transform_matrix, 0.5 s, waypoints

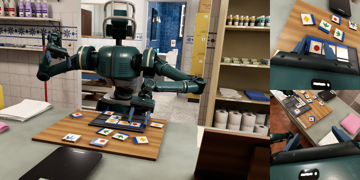R 302 -255 251, 57 54 -62, 80 -52 29, 110. L 507 250 46, 78 -6 -63, 0 -100 9, 61. Base. Camera 1425 441 413, -95 -22 -23, -23 97 5
right matrix: 0.164 0.804 0.572 0.302 0.667 -0.517 0.536 -0.255 0.727 0.294 -0.621 0.251; gripper: 0.110
left matrix: 0.630 0.004 0.777 0.507 0.074 -0.996 -0.055 0.250 0.773 0.092 -0.627 0.046; gripper: 0.061
base: 0.000 0.000 0.000

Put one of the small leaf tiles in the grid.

left matrix: 0.630 0.004 0.777 0.507 0.074 -0.996 -0.055 0.249 0.773 0.092 -0.627 0.055; gripper: 0.066
